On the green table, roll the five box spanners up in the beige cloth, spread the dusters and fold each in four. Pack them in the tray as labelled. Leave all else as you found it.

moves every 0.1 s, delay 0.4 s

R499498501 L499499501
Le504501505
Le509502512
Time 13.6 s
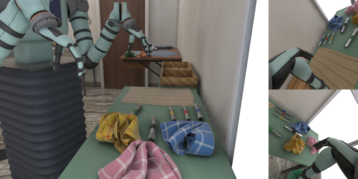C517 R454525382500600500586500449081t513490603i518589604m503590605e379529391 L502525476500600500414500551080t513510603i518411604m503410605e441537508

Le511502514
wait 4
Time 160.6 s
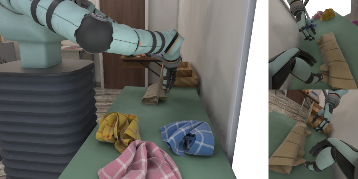C517 R529554446484599503554507584024t513521604i518557605m503558605e472500373 L536554487477597504470489595034t512484604i518437605m503437605e481510551

R489491479499509494500 L489491493500489493500
R492495487499506496500 L493495496500494496500
L498498499500498499500
R500499500
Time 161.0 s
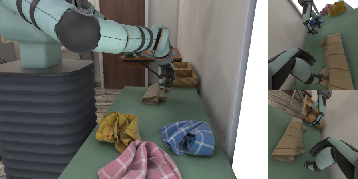C517 R525550435496600501569502572024t513521604i518557605m503558605e465499360 L531550483490599502450493587041t512487604i518434605m503433605e476512557

hold
hold
R498498500 L498498500
hold
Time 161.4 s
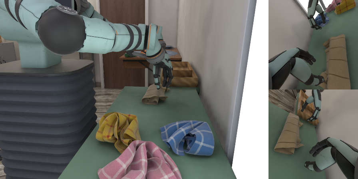C517 R523549431500600500573500569024t513521604i518557605m503558605e462499357 L530549482493600501445495583045t512490604i518432605m503432605e474513558

R498498500
hold
hold
R497496495500503500500t500499500i500501500m500501500 L496499498499495498500t500502500i500497500m500497500
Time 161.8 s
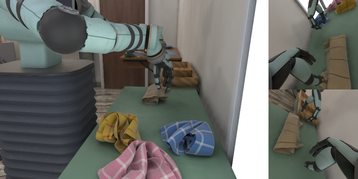C517 R523549431500600500573500569024t513521604i518557605m503558605e462499357 L530549482493600501445495584045t512490604i518432605m503432605e474513558

R495492490500507500500t500497500i500503500m500502500 L493500495499489497500
R494490488500508500500 L492500494499488496500t500505500i500495500m500495500
R494491488500507500500t500497500i500503500m500503500 L492500494499488496500t501502500i500498500m500498500
R495492488500507500500 L493501494499487497500t501506500i500495500m500495500
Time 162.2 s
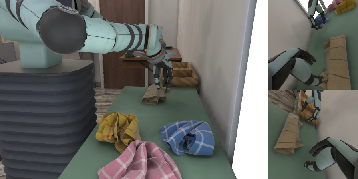C517 R522548430500600500575500566025t513521604i518558605m503558605e462499356 L529550482495600500440497580047t512491604i518431605m503431605e473514558

R495492488500508500500t500497500i500502500m500502500 L493502495499487497500t500502500i500498500m500498500e489515493
R495491488500508500500t500498500 L493501495498488496500t500506500i500494500m500494500
R494491489500508500500t500497500i500502500m500502500 L492501495498488496500t500502500i500498500m500498500
R494491489500507500500 L492501495499488496500t500507500i500494500m500494500
